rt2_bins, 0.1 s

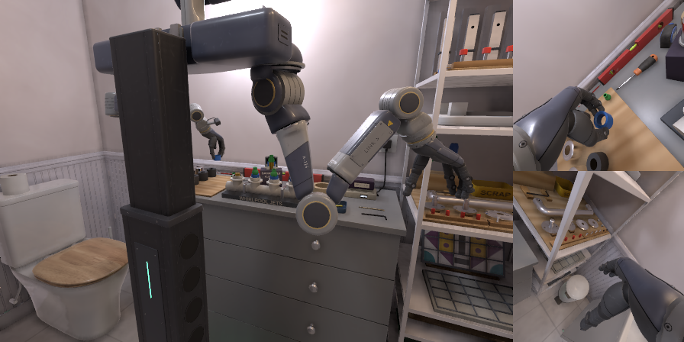R 209 -565 188, 0 1 -100, 50 -87 -1, 96, tips 15 -12 123, 21 106 124, 4 106 125, -13 107 122, -28 104 102. L 487 296 162, 1 0 -100, -100 6 -1, 28, tips 15 -23 124, 24 -67 125, 6 -66 125, -10 -43 56, -22 -42 51. Base. Camera -524 -485 388, 85 47 -24, 48 -88 -1

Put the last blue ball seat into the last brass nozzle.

0 128 128 128 128 128 128 0 128 128 128 128 128 128 128 128 128 128 128 128 128 128 128 121 111 128 128 128 122 220 128 128 128 128 128 128 128 128 128 128 128 128 128 128 128 128 128 128
